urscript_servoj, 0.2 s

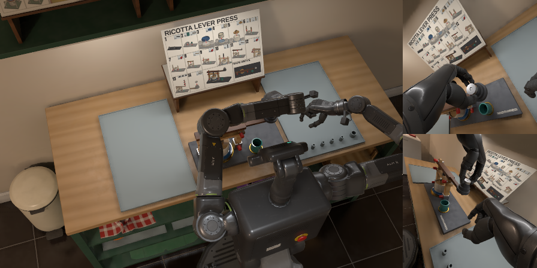R joints 66 102 -67 120 136 -44 -37, 352 -327 180, 1 37 -93, 76 60 25, 15, tips 15 26 124, 15 69 125, 7 43 74, -10 41 66, -22 39 60. L joints 116 -17 -93 79 76 -94 100, 417 -196 238, 1 4 -100, -99 -11 -1, 28, tips 15 -26 124, 24 -68 125, 7 -69 125, -10 -40 66, -22 -39 59. Torso joints 259. Base. Camera -410 425 1708, 48 -19 -86, -35 -94 1
servoj([1.1458, 1.7850, -1.1694, 2.0938, 2.3653, -0.7630, -0.6440]) # right
rq_move(215) # right
set_thumb([0.015, 0.026, 0.124]) # right
set_index([0.015, 0.069, 0.125]) # right
set_middle([0.007, 0.043, 0.074]) # right
set_ring([-0.010, 0.041, 0.066]) # right
set_little([-0.022, 0.039, 0.060]) # right
servoj([2.0175, -0.3022, -1.6162, 1.3726, 1.3189, -1.6473, 1.7506]) # left
rq_move(182) # left
set_thumb([0.015, -0.026, 0.124]) # left
set_index([0.024, -0.068, 0.125]) # left
set_middle([0.007, -0.069, 0.125]) # left
set_ring([-0.010, -0.040, 0.066]) # left
set_little([-0.022, -0.039, 0.059]) # left
set_torso([0.259])
set_base([0.000, 0.000, 0.0000])

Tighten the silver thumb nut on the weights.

set_thumb([0.016, 0.026, 0.124]) # right
set_index([0.015, 0.068, 0.125]) # right
set_little([-0.021, 0.039, 0.059]) # right
servoj([2.0172, -0.3020, -1.6154, 1.3733, 1.3182, -1.6469, 1.7526]) # left
rq_move(228) # left
set_thumb([0.015, -0.030, 0.124]) # left
set_index([0.024, -0.065, 0.125]) # left
set_middle([0.007, -0.065, 0.125]) # left
set_little([-0.021, -0.039, 0.059]) # left
